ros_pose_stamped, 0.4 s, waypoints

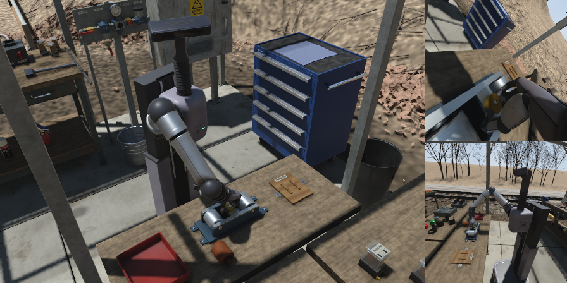R 464 -182 924, 0 -1 -100, 7 100 -1, 19, tips 14 17 91, 14 59 92, 5 37 54, -8 34 49. Base. Camera 1052 -826 1870, -58 56 -59, 72 69 -4
pose: {position: {x: 0.4638, y: -0.1816, z: 0.9239}, orientation: {x: 0.033, y: 0.999, z: -0.004, w: 0.002}}
gripper: {position: 0.0191}
thumb: {thumb_x: 0.0144, thumb_y: 0.0168, thumb_z: 0.0909}
index: {index_x: 0.0139, index_y: 0.0594, index_z: 0.0919}
middle: {middle_x: 0.0054, middle_y: 0.0375, middle_z: 0.0536}
ring: {ring_x: -0.0082, ring_y: 0.0342, ring_z: 0.0485}
base: {forward: 0.0000, left: 0.0000, turn_left: 0.000}

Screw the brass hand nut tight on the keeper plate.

pose: {position: {x: 0.4644, y: -0.1851, z: 0.9238}, orientation: {x: 0.510, y: 0.860, z: -0.003, w: 0.001}}
gripper: {position: 0.0042}
thumb: {thumb_x: 0.0143, thumb_y: 0.0275, thumb_z: 0.0875}
index: {index_x: 0.0160, index_y: 0.0461, index_z: 0.0866}
middle: {middle_x: 0.0054, middle_y: 0.0374, middle_z: 0.0536}
ring: {ring_x: -0.0082, ring_y: 0.0354, ring_z: 0.0474}
